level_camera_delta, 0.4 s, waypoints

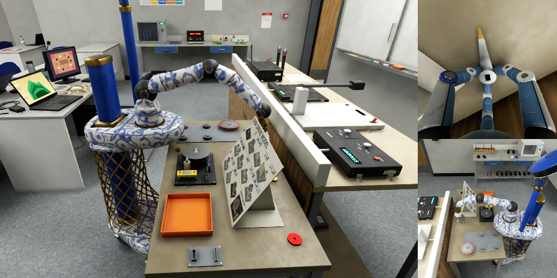R 266 697 1121, 1 100 -1, 93 0 36, 29, tips 0 -22 147, 20 12 147, -20 11 147. Base. Camera 1512, 0 47 88, 100 0 0

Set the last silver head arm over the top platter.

R497497501500501500482t500511495i486492493m514492493 B500500500
